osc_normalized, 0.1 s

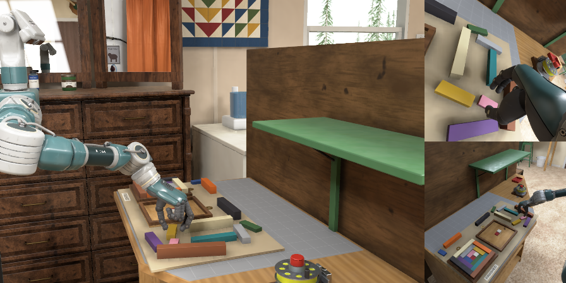R 458 -368 65, 0 0 -100, 93 -38 0, 33, tips 15 23 124, 24 71 125, 7 71 125, -10 40 66, -21 39 60. Base. Camera 198 -1480 517, 31 93 -19, 95 -32 -1

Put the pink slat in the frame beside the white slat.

[0.000, 0.000, 0.000, 0.000, 0.000, 0.000, 0.31, 0.000, 0.000, 0.000, 0.000, 0.000, 0.000, 0.000, 0.000, 0.000, 0.000, 0.000, 0.000, 0.000, 0.000, 0.000, 0.000, 0.000, 0.000]
